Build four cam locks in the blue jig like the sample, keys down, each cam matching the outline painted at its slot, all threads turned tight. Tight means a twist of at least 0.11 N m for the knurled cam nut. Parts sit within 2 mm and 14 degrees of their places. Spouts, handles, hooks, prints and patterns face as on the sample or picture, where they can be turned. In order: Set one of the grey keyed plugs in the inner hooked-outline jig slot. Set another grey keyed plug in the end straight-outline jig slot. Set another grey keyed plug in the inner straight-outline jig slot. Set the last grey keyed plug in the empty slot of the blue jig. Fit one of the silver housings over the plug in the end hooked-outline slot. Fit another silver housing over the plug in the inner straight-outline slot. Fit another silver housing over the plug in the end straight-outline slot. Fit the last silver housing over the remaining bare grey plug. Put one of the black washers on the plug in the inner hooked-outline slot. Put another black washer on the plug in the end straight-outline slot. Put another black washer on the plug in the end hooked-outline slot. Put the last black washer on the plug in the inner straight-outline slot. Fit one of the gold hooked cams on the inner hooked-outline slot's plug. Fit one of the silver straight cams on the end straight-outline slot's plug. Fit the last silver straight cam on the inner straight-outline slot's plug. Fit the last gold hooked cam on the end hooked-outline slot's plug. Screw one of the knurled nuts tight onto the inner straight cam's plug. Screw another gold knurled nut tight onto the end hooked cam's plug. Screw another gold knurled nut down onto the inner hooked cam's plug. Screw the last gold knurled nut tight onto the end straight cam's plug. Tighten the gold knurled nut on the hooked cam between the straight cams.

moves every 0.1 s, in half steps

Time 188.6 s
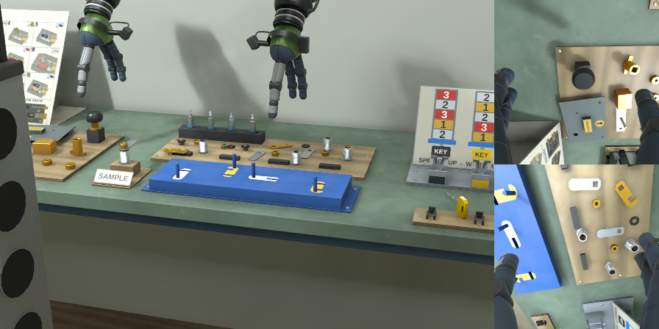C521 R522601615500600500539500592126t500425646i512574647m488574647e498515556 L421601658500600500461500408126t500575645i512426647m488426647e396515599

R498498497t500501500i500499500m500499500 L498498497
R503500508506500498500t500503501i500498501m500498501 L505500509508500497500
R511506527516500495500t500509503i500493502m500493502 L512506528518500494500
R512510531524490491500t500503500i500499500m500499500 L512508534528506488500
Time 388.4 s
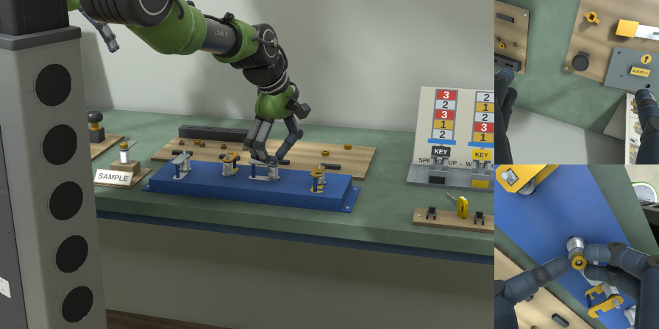C521 R515622583495600495427493432011t500485630i512514631m488513631e464530507 L412582654514599499402515510126t500575645i512426647m488426647e383530576

Rt500505500i500495500m500495500
Rt500500499i500495500m500499500
Rt500502499i500499499m500498499
Rt500504497i500498498m500497498
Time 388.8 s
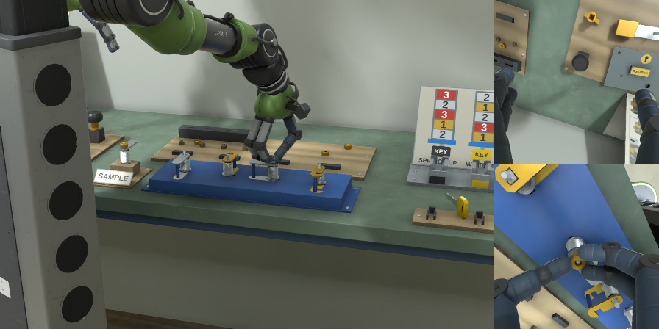C521 R515622583495600495427493432007t500487630i512510631m488511631e464530507 L412582654514599499402515510126t500575645i512426647m488426647e383530576

R500500500500504500500t500505497m500496498
R499500497500526500500
R499500497500556500500i500498499
R499500497500588500500
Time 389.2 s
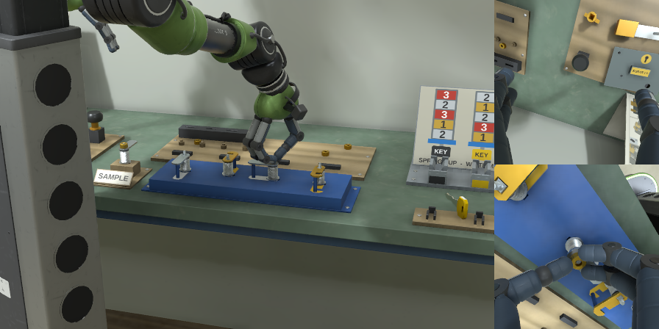C521 R515622583494600496421492440006t500488629i512510630m488511631e465530506 L412582654514599499402515510126t500575645i512426647m488426647e383530576

R503500499499612497500t500504498m500496497
R503500499499630497500m500495497
R504500501501644496500t500505498i500497498
R504498501501652496500i500496498m500494497
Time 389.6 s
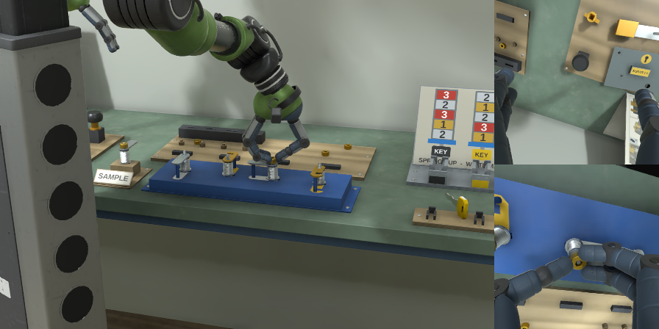C521 R515622582492600501401492508006t500488629i512510630m488511631e471532509 L412582654515599499402515510126t500575645i512426647m488426647e383530576

R503498499499654497500
R501498498498656499500
R498498499498656499500t500506497
R498498499497656501500
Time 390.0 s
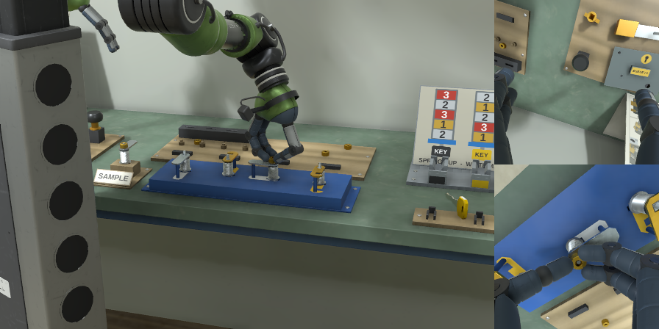C521 R515622582495600506431492572006t500488629i512510630m488512631e475535517 L412582654514599499402515510126t500575645i512426647m488426647e383530576

R498498499497656501500
R498498499497654501500
R498500499497654501500
R498498499499654502500
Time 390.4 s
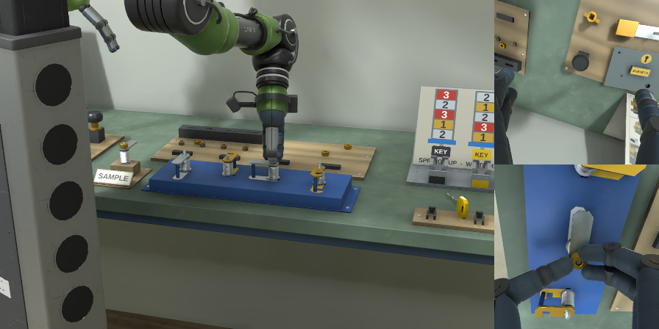C521 R515622583502600508516492598005t500488629i512510630m488512631e476537525 L412582654514599498402515510126t500575645i512426647m488426647e382530576

R498498499499656502500
R498498499499656502500
R498498499499656502500
R497498501499654502500
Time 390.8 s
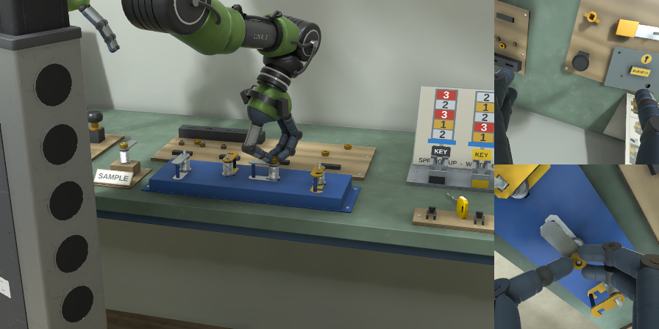C521 R515622583506600505577492563005t500488629i512510630m488512631e474537527 L412582654514599498402515510126t500575645i512426647m488426647e383530576

R497498501499654502500
R497498501501656503500
R497498501502656501500t500504498m500493496
R498498499502656501500
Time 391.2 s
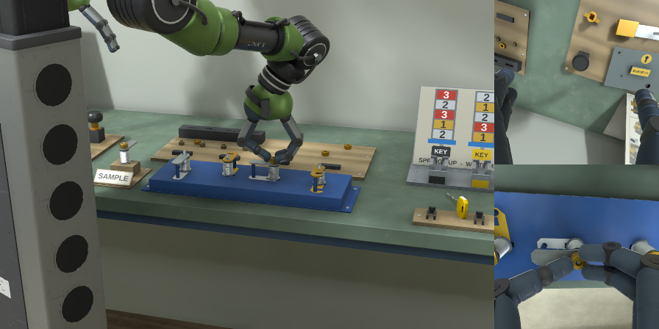C521 R515622583508600498597492476005t500488629i512510630m488512631e469536525 L412582654514599498402515510126t500575645i512426647m488426647e383530576

R497498501502656501500
R500498500502656501500
R500498500502656501500
R500498500502650501500
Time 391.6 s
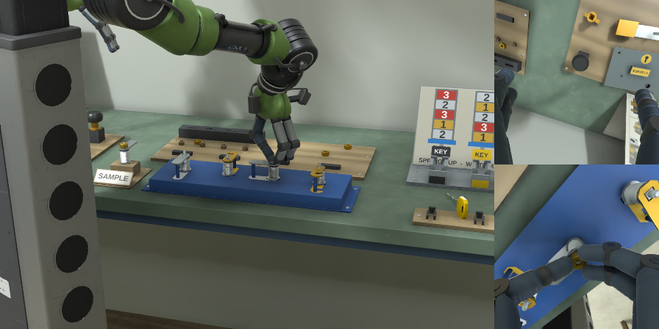C521 R515622583504600494556492418005t500488629i512510630m488512631e461533520 L412582654514599498402515510126t500575645i512426647m488426647e383530576

R500500500500644500500
R500498500501634498500
R500498500501620498500
R499498502504594498500t500503499i500498499m500496498
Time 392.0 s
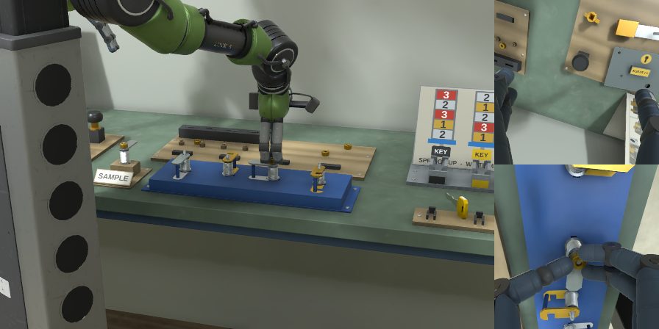C521 R515622582498600491479491403005t500488629i512510630m488511631e459531513 L412582654515599498402515510126t500575645i512426647m488426647e383530576

R501498503504558498500t500501500i500499500m500499500
R501498503504530498500t500499500i500501500m500501500
Rt500497500i500503500m500503500
Rt500496499i500504499m500504499
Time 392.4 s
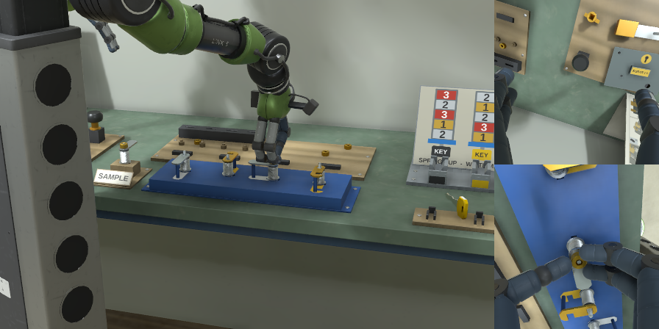C521 R515622583497600494461493408009t500486629i512512631m488513631e459530510 L412582654514599499402515510126t500575645i512426647m488426647e383530576

Rt500496500i500505500m500505500
Rt500497500i500505500
Rm500502499
Rm500500499
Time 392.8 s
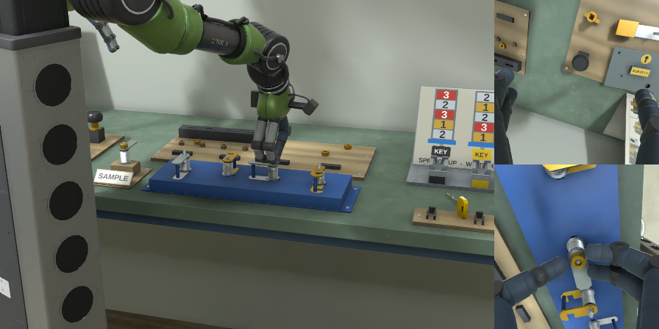C521 R515622583497600494461493408017t500483629i512516630m488517631e459530509 L412582654514599499402515510126t500575645i512426647m488426647e383530576

Rt500499500
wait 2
R498500499500472500500
R498500499499442502500
R497498501500408500500
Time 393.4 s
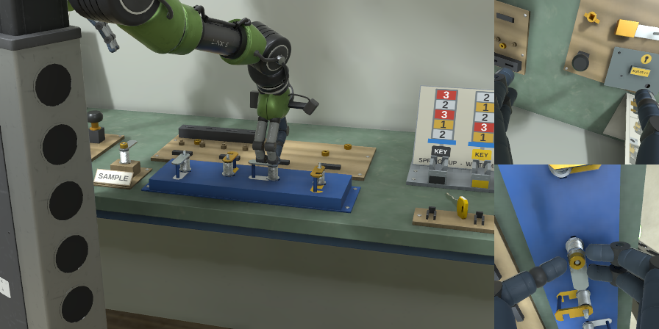C521 R515622583498600493467493406018t500482629i512517631m488517630e459530511 L412582654514599499402515510126t500575645i512426647m488426647e383530576

R498498503500384500500
R498498506502366501500
R499498504502354501500
R499498504503348502500
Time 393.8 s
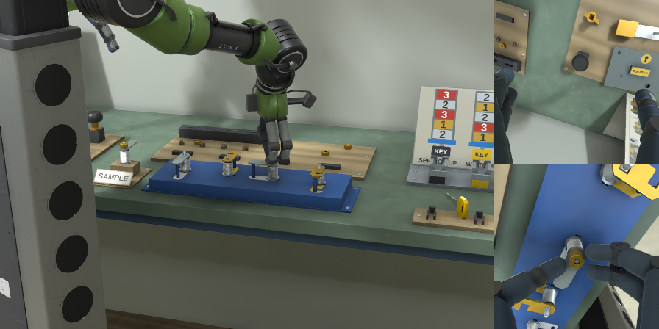C521 R515622583503600492535491407018t500482629i512517631m488517630e460532517 L412582654515599499402515510126t500575645i512426647m488426647e382530576

R499498502503344502500
R497498501501344503500
R498498499501344503500
R498498499499344502500
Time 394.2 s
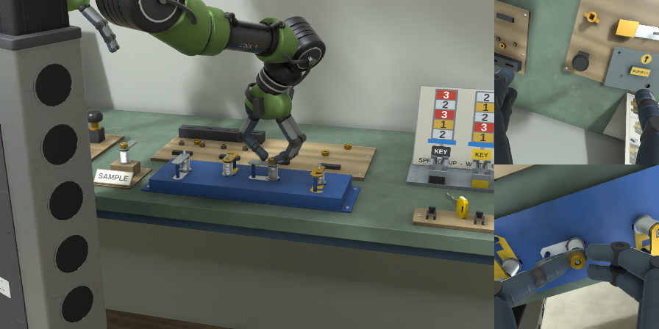C521 R515622583508600497592492462018t500482629i512517631m488517630e467535523 L412582654514599499402515510126t500575645i512426647m488426647e383530576

R498498499499346502500
R497498498499346502500
R498500496498346503500
R498500496498346503500
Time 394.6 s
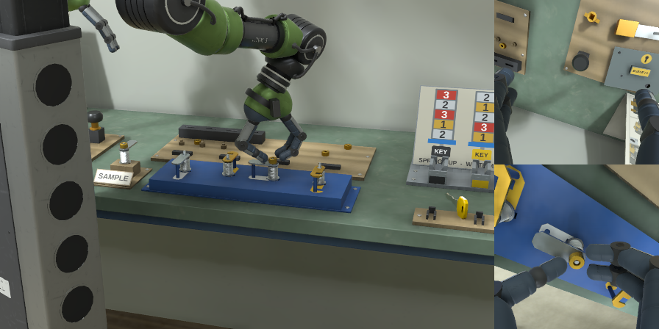C521 R515622583508600504590492542018t500482629i512517631m488517630e473537527 L412582654514599498402515510126t500575645i512426647m488426647e383530576

R499500497497346501500
R499498497497346501500
R499498497497344501500
R499498497497344501500
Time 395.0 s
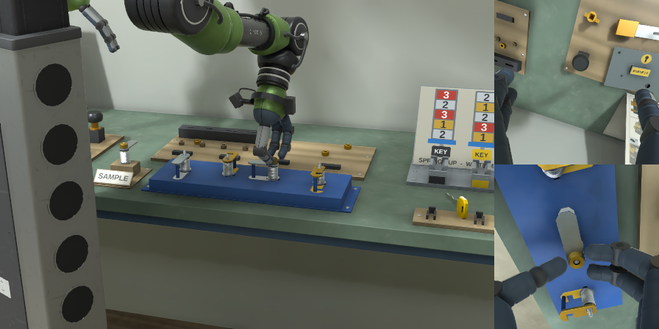C521 R515622583503600507530492595018t500482629i512517631m488517630e476537526 L412582654514599498402515510126t500575645i512426647m488426647e383530576

R499498497497344501500
R502498497498344499500
R502498497498344499500
R502498497500344500500
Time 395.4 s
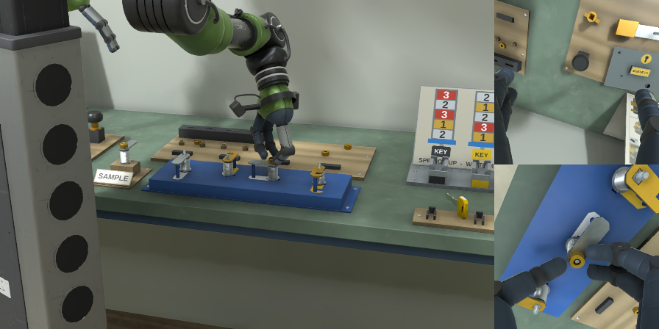C521 R515622583497600507460493591018t500482629i512517631m488517630e475536520 L412582654514599498402515510126t500575645i512426647m488426647e383530576

R501500498498344499500
R501498498498346499500
R500500500499346497500
R500498500501350498500
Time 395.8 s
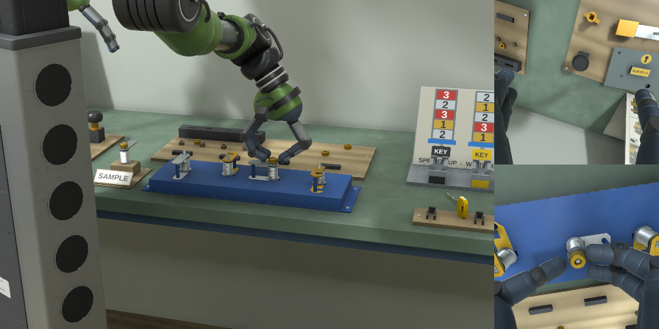C521 R515622583492600501403492522018t500482629i512517631m488517630e473533511 L412582654514599498402515510126t500575645i512426647m488426647e383530576

R500500500501356498500
R500498500501368498500
R502498501503382499500
R503498502504410498500
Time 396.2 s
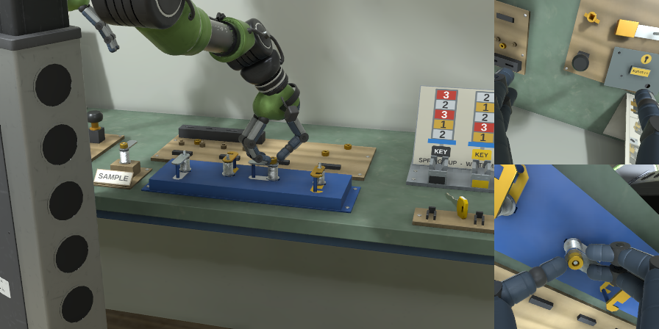C521 R514622582493600495413491452018t500482629i512517631m488517630e467531506 L412582654514599499402515510126t500575645i512426647m488426647e383530576

R505498503504444498500
R504498501502472497500
hold
hold
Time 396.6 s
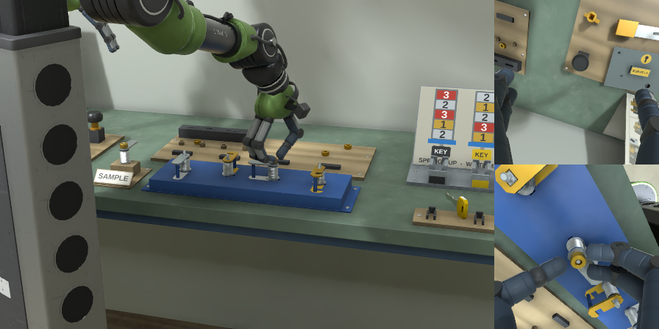C521 R515622583495600495427493432018t500482629i512517631m488517630e464530506 L412582654514599499402515510126t500575645i512426647m488426647e383530576

R500500500
hold
hold
hold
R499500502
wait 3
R500502500
Rt500502499i500498499m500498499
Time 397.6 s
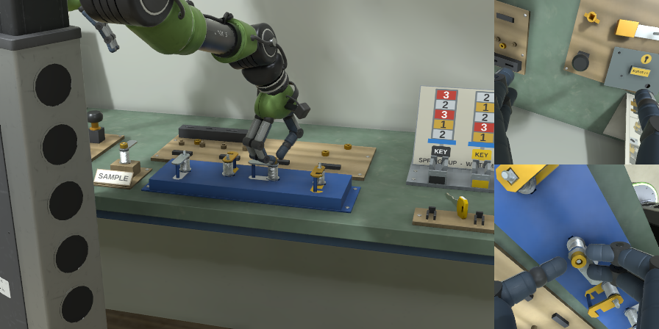C521 R515622583495600495427493432018t500482629i512517631m488517630e464530506 L412582654514599499402515510126t500575645i512426647m488426647e383530576

Rt500503500i500497500m500497500
Rt500504500i500495500m500495500
Rt500504501
Rt500504500i500495500m500495500
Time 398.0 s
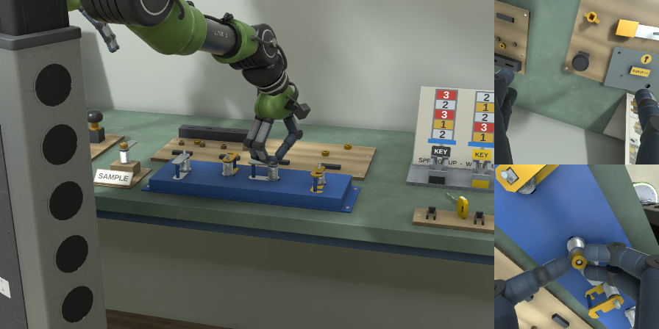C521 R515622583495600495427493432010t500486629i512513630m488513630e464530506 L412582654514599499402515510126t500575645i512426647m488426647e383530576

Rt500505500i500495500m500495500
Rt500500501i500495500m500500501
Rt500501499i500499499m500499499
Rt500504497i500498498m500498498
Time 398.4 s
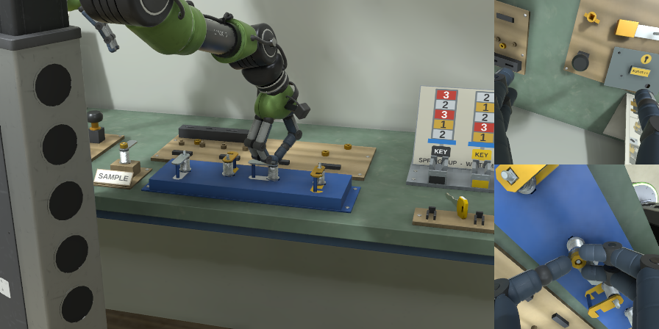C521 R515622583495600495427493432007t500487630i512511631m488511631e464530506 L412582654515599499402515510126t500575645i512426647m488426647e383530576

Rt500506496i500497498m500496498
R500500500500504500500t500504497i500498498m500497498
R498500499499528502500t500504498i500497498
R498500499499556502500
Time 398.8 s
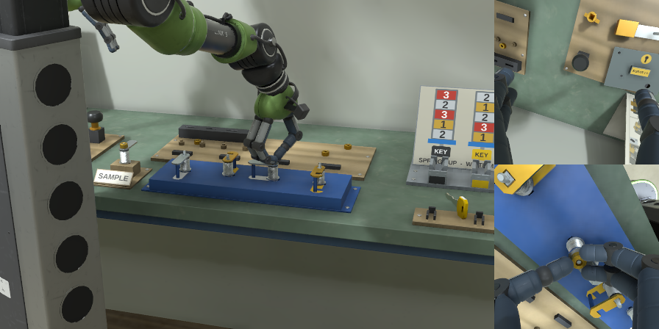C521 R515622583495600495425493434006t500488628i512511631m488511630e464530506 L412582654514599499402515510126t500575645i512426647m488426647e383530576

R499500497500588500500i500496498m500496498
R501500498501612498500
R503500499499630497500
R504500501499644497500
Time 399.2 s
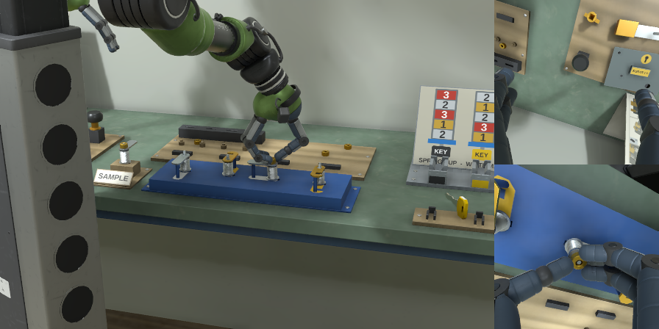C521 R515622582492600498402492480006t500488628i512511630m488511630e470531507 L412582654515599499402515510126t500575645i512426647m488426647e383530576

R504500501499650497500t500505498i500496498m500495498
R503500499499654497500
R500500500499656497500
R498500499498656499500i500495497
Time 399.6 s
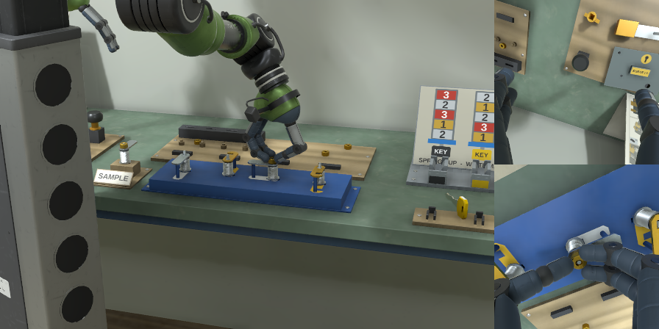C521 R515622583494600506424492564005t500489629i512511630m488512631e474534515 L412582654514599499402515510126t500575645i512426647m488426647e383530576

R498500499497656501500
R498500499497656501500
R498500499497656501500
R497500498499656502500
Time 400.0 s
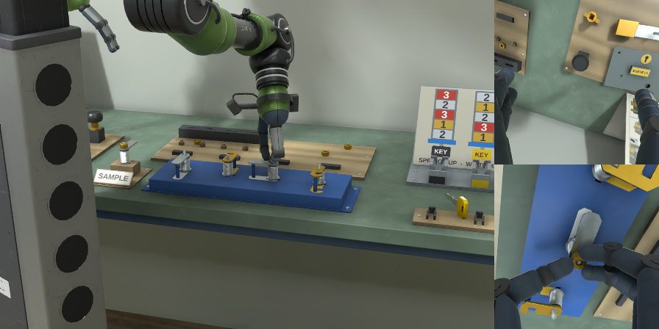C521 R515622583500600508496492600005t500489629i512511630m488511631e476536523 L412582654514599499402515510126t500575645i512426647m488426647e382530576

R497500501499654502500
R497500501499654502500
R497500501498654503500
R498500499499656502500
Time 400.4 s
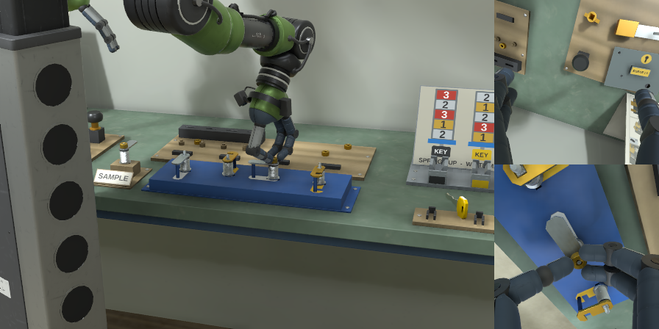C521 R515622583506600506570492571005t500489629i512511631m488511630e475537527 L412582654514599499402515510126t500575645i512426647m488426647e383530576

R498500499499656502500
R498500499499656502500
R497500501501656503500
R497500501501656503500
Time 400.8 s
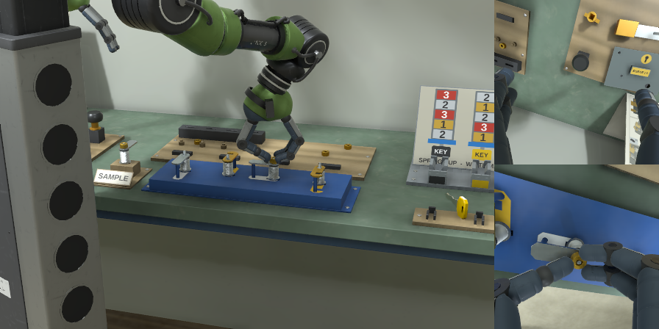C521 R515622583508600500600492496005t500489629i512511630m488511630e471536526 L412582654514599498402515510126t500575645i512426647m488426647e383530576

R499498502502656501500
R499498502502656501500
R500498500502654501500
R500500500502654501500
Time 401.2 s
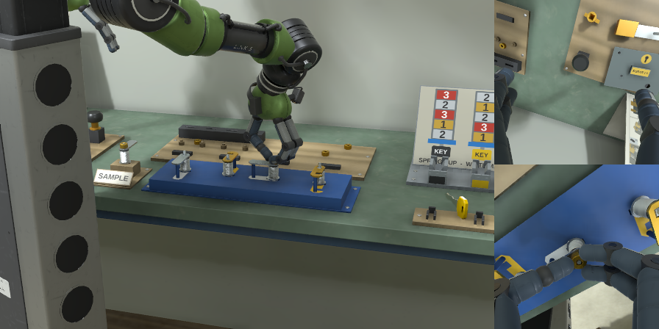C521 R515622583505600494565492424005t500489629i512511631m488511631e464534521 L412582654514599498402515510126t500575645i512426647m488426647e383530576

R500500500502650501500
R500500500500646500500
R500498500501634498500
R500498500501620498500
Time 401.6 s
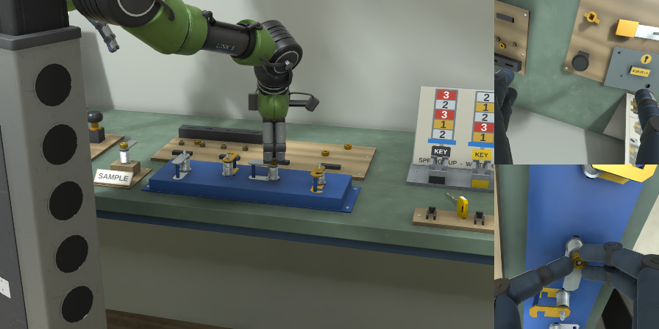C521 R515622583499600491494491401005t500489629i512511630m488512631e459531515 L412582654515599498402515510126t500575645i512426647m488426647e383530576

R501498503504594498500t500502499i500497498m500497498
R502498504504560498500t500501500i500499500m500499500
Rt500498500i500501500m500501500
R499498502t500497500i500503500m500503500
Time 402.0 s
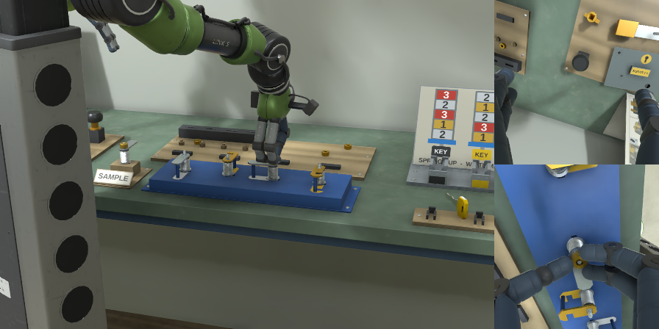C521 R515622583497600493462493408007t500487629i512511631m488512631e460530510 L412582654514599499402515510126t500575645i512426647m488426647e383530576

R500498500t500496500i500505500m500504500
Rt500496500m500504500
hold
Ri500502500
Rt500499501
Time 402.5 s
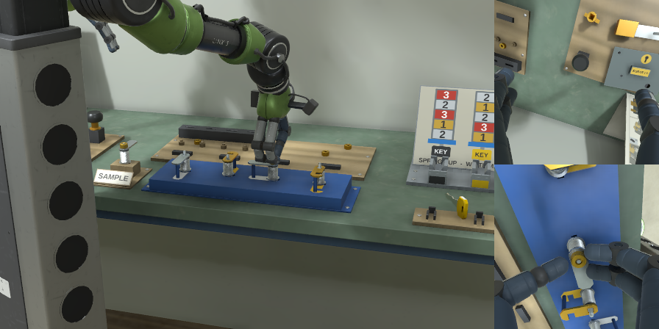C521 R515622583497600493461493408016t500483629i512516631m488516631e460530510 L412582654514599499402515510126t500575645i512426647m488426647e383530576

R498500499500488500500
R498500499500462500500
R498500499500430500500t500499500
R499500502500398500500
